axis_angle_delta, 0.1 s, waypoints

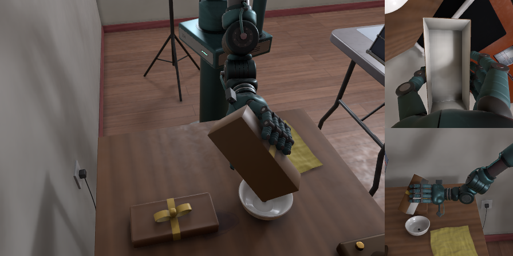R 431 778 199, 47 88 -9, -62 40 68, 80, tips 0 -52 144, 35 48 146, 12 46 146, -12 45 147, -35 44 147. Camera 741 1080 638, -36 -65 -67, -87 49 -1

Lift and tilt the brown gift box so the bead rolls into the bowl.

position: 0.4 0.3 1.0; rotation: -0.68 0.73 -0.11 2.8; gripper: 6.6; thumb: 0.0 1.3 0.0; index: 0.0 -0.7 0.0; middle: 0.0 -0.6 0.0; ring: 0.0 -0.5 0.0; little: 0.0 -0.5 0.0
